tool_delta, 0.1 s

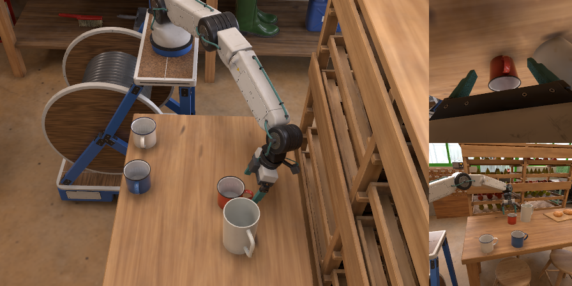R 150 1173 924, -34 94 -3, 10 0 -100, 110. Camera 2012, 2 73 69, 100 -3 0

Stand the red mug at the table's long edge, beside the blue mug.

R505499524500500500460
